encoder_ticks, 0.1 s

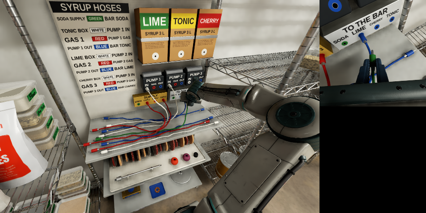R joints -87 -40 -96 108 -79 36 58, 575 -313 101, 66 -30 -69, -47 -88 -7, 13. Torso joints 300. Base. Head -23 34. Camera 5 115 530, 76 -33 -56, -39 -92 0
1054,1591,951,3281,1146,2454,2712,13,300,0,0,2048,1784,2435

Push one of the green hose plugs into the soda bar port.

1058,1501,993,3264,1198,2445,2547,0,300,0,0,2048,1784,2436
